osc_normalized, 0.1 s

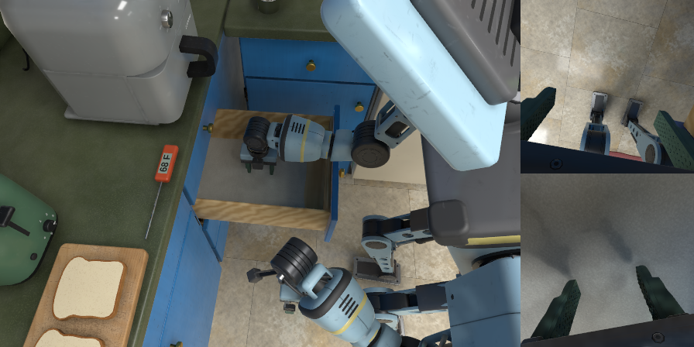R 496 -254 541, 0 -1 -100, -100 0 0, 63. L 364 134 665, -1 0 -100, 0 -100 0, 110. Camera 376 335 1569, 10 -49 -87, -99 -12 -5

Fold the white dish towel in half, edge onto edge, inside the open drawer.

[-0.097, -0.037, 0.030, 0.000, 0.000, 0.000, -0.03, 0.000, 0.000, 0.000, 0.000, 0.000, 0.000, -1.00]
